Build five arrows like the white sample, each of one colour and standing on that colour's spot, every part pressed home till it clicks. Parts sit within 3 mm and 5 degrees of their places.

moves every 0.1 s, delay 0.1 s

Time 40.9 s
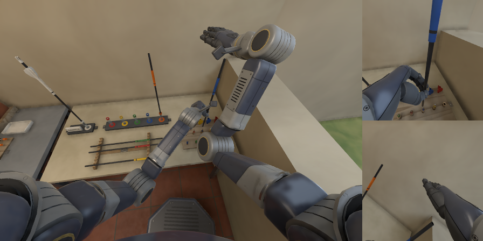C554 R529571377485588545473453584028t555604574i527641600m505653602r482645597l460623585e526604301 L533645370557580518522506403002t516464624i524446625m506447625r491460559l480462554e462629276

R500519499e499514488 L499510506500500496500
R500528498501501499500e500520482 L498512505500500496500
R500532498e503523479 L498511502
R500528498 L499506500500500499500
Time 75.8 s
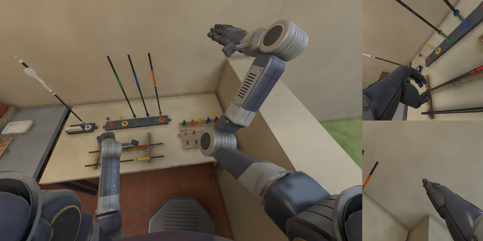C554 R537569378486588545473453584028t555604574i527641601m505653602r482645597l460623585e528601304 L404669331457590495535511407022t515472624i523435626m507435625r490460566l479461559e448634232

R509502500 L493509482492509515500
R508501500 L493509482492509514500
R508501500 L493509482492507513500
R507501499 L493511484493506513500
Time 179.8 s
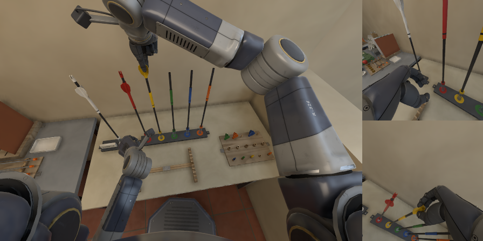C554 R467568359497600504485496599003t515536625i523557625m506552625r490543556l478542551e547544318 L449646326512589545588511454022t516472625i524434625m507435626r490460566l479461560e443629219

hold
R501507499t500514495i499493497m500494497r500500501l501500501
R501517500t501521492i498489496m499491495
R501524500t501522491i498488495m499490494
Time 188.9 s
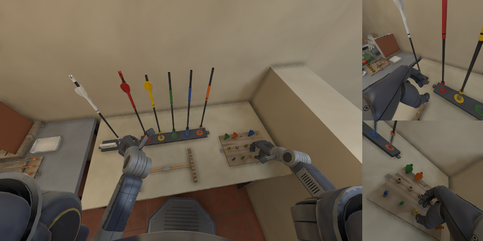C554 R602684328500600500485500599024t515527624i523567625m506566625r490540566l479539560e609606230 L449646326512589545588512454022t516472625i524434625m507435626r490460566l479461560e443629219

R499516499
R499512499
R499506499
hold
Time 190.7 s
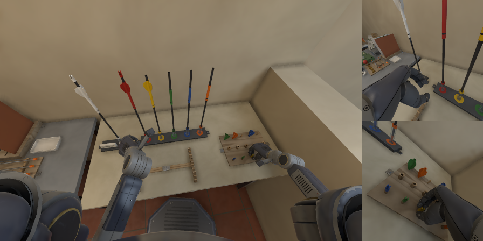C554 R602691328500600500485499599006t515535625i524556626m506556626r490540566l479539560e607609231 L449646326512589545588512454022t516472625i524434625m507435626r490460566l479461560e443629219

Rt500509498i499497499m500496499r500500499l500500499
Rt501513496i499496498m500494498r500500497l500500497
R500494500t501510497i499497498l501500497
R500484500t501510497i499496498r500500497
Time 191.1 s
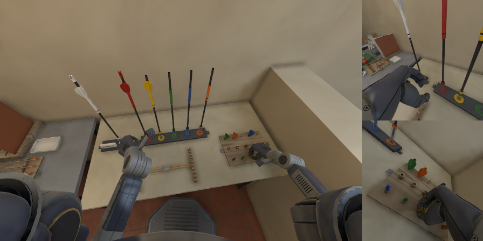C554 R602691328500600500485500599003t515537624i524554625m507555625r490540564l479539558e607609231 L449646326512589545588512454022t516472625i524434625m507435626r490460566l479461560e443629219

R498472500r500500497l501501497e508489495
R495463502m499494497
R490457507r500500497
R483455513r500500497l500500498
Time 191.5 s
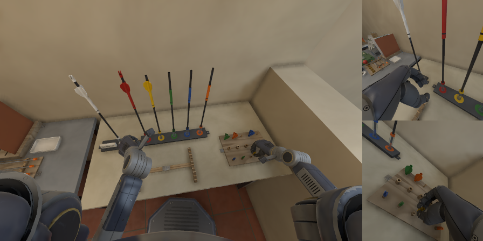C554 R600678329500600501485499599002t515537624i524554625m506555625r490540561l479540555e610604230 L449646326512589545588512454022t516472625i524434625m507435626r490460566l479461560e443629219

R478455517
R475455519m500495498r500501497l500500498
R474455519e510490524
R473455518e511487527
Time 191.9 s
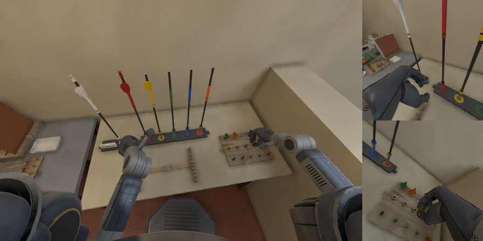C554 R592660336500600501485499599002t515537624i523554625m506554625r490540558l479540553e613602234 L449646326512589545588512454022t516472625i524434625m507435626r490460566l479461560e443629219

R472456516r499501499l500501499
R469456514
R466457510
R465458507m499494497r500502499l500501499e505484533
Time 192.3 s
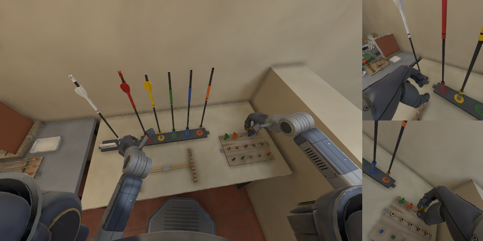C554 R580641344500600500485500599002t515537624i523554625m506555625r490542557l478541552e617597247 L449646326512589545588512454022t516472625i524434625m507435626r490460566l479461560e443629219

R463459503
R461461499
R459462497
R458463495t501510496i499495498e496479540
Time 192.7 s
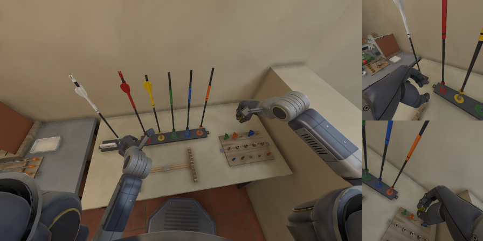C554 R564623346500600501485499599002t515537624i523554625m506554625r490543556l478542551e618590261 L449646326512589545588512454022t516472625i524434625m507435626r490460566l479461560e443629219

R458464494t500510497e493475542
R459464494t500511496m500493497
R459463494t501512496i499495498
R459463494t501511497
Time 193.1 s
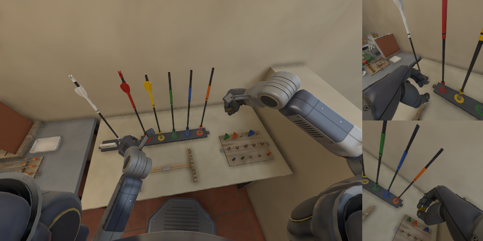C554 R546607344500600501485499599002t515537624i524554625m506554625r490543556l478542551e615580279 L449646326512589545588512454022t516472625i524434625m507435626r490460566l479461560e443629219

R458464494t500509497i499496499m500494497e473468543
R458464495t500511497e470465540
R459463494t500510497
R459463494t500509497
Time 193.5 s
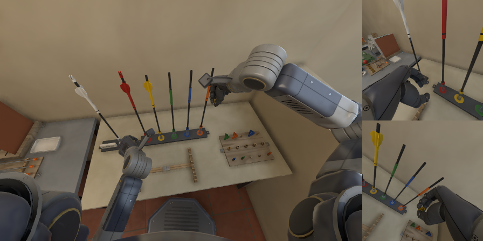C554 R526589341500600501485499599002t515537624i524554625m506554625r490543556l478542551e600564302 L449646326512589545588512454022t516472625i524434625m507435626r490460566l479461560e443629219

R458464495e460466528
R458465497499499500500e464456519
R457467500e461459515
R455470505500500500500e456469514
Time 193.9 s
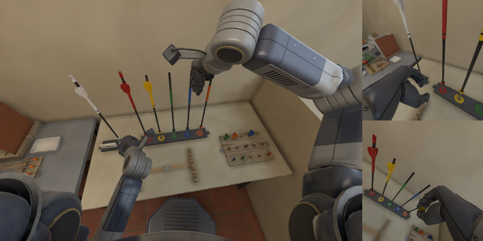C554 R510576340500600500485500599002t515537624i524554625m506554625r490543556l478542551e588551310 L449646326512589545588512454022t516472625i524434625m507435626r490460566l479461560e443629219

R454475511e453477512
R454481518e453485510
R454487525t500511496
R456493530t500513496i499495498m500493497
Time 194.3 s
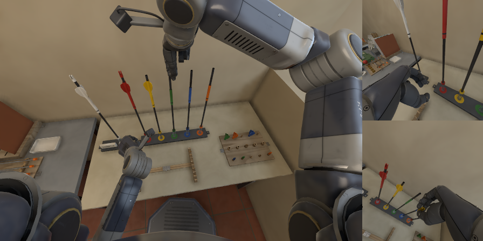C554 R490564345500600499485501599002t515537624i524554625m506554625r490543556l478542551e568540316 L449646326512589545588512454022t516472625i524434625m507435626r490460566l479461560e443629219

R461497530m500492496
R467498527
R475502520
R486507512
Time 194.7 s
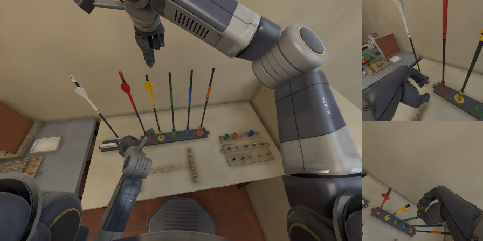C554 R471562359501600499485501599001t515537624i524553625m507554625r490543556l478542551e546539317 L449646326512589545588511454022t516472625i524434625m507435626r490460566l479461560e444629219

R495508506
Rt500509497i499498499m499494497
hold
hold
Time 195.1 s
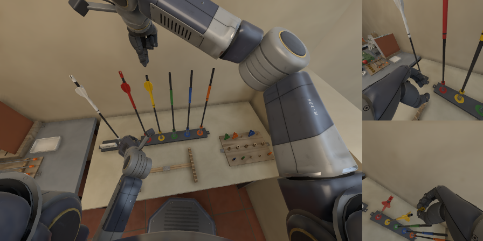C554 R468565362500600499485501599002t515537624i524553625m507554625r490543556l478542551e544540317 L449646326512589545588511454022t516472625i524434625m507435626r490460566l479461560e443629219

Ri499497499
hold
hold
R502500498
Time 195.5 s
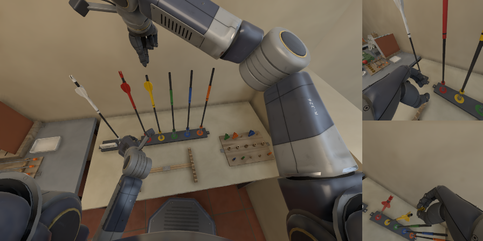C554 R468565362500600500485500599002t515537624i523554625m506554625r490543556l478542551e544540317 L449646326512589545588511454022t516472625i524434625m507435626r490460566l479461560e443629219

hold
hold
hold
R500501497501504500500
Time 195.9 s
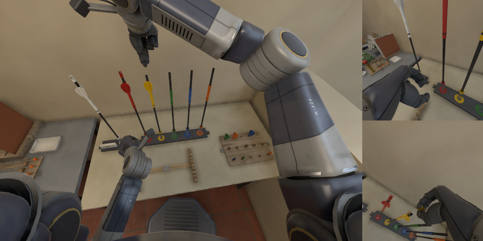C554 R468565361500600500485500599002t515537624i523554625m506554625r490543556l478542551e544540317 L449646326512589545588511454022t516472625i524434625m507435626r490460566l479461560e443629219

R500503496501509499500
R499504494501514499500
R499505494502516499500
R499505495502514498500
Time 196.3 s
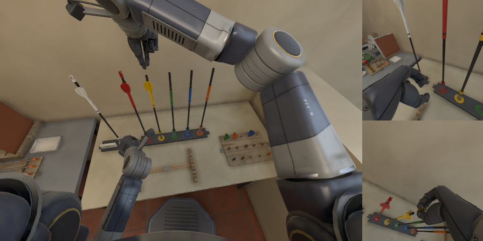C554 R468566360501600501500499600002t515537624i523554625m506554625r490543556l478542551e541540317 L449646326512589545588511454022t516472625i524434625m507435626r490460566l479461560e443629219

R499505495501511499500
R500507496500507500500
R501510498500503500500
R501507499
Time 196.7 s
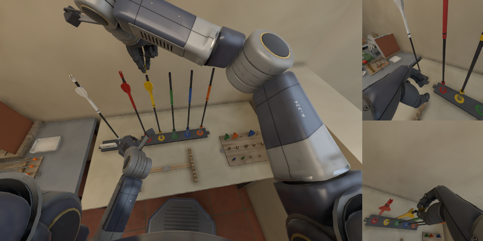C554 R467570359503600502515498599002t515537624i523554625m506554625r490543556l478542551e537541316 L449646326512589545588511454022t516472625i524434625m507435626r490460566l479461560e444629219

hold
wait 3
R501501499
R501503499
R501504499500500499500m499493496
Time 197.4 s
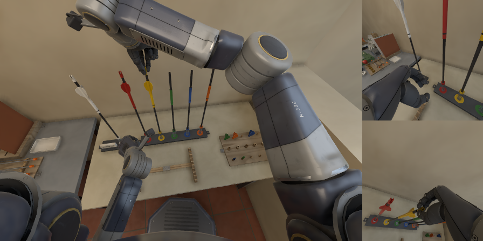C554 R467571359503600502515498599002t515537624i523554625m506554625r490543556l478542551e537542316 L449646326512589545588511454022t516472625i524434625m507435626r490460566l479461560e444629219

R501504499
hold
hold
hold
